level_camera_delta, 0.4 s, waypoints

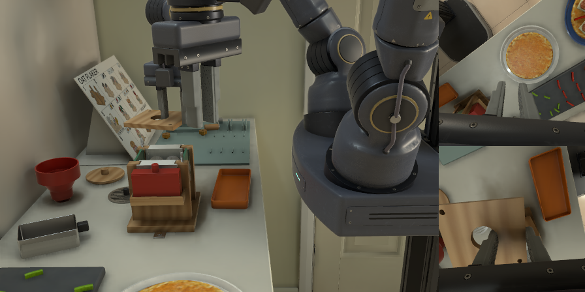R -108 276 950, 0 100 1, 94 0 -34, 39. L -28 162 561, 0 100 0, -67 0 -74, 19. Base. Camera 1304, -1 34 94, 100 4 0

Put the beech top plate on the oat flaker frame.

R510495419499468500498 L500500500 B500500500
